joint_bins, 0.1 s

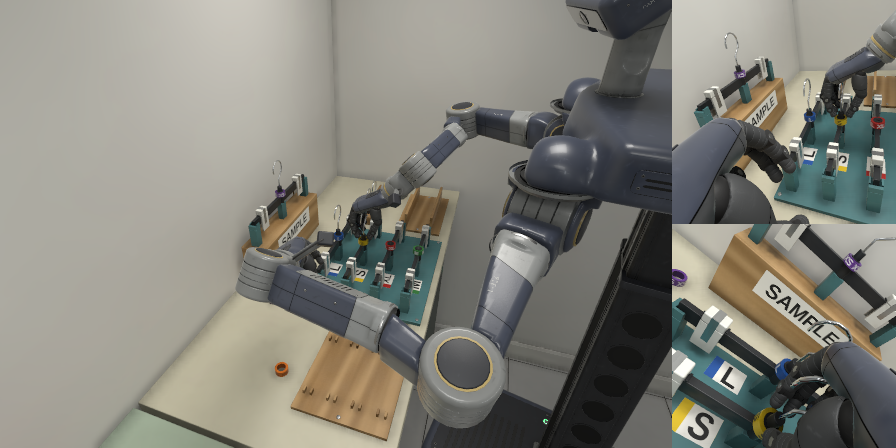R joints 16 83 -99 98 40 -72 82, 500 30 113, 8 2 -100, 98 20 8, 17, tips 15 30 124, 22 62 126, 5 62 125, -13 56 122, -28 58 110. L joints 79 75 -82 78 129 -78 -40, 452 308 192, -18 -52 -83, -74 63 -23, 38, tips 15 -20 124, 24 -73 125, 6 -73 126, -10 -40 66, -22 -39 59. Torso joints 584. Base. Camera 66 819 698, 47 -71 -52, -84 -53 -3

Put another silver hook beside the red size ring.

131 132 132 130 133 127 124 84 128 128 128 128 128 128 128 128 128 129 127 127 128 128 128 128 128 128 128 128 128 128 101 128 128 128 128 128 128 128 128 128 128 128 128 128 128 128 128 128 128 128
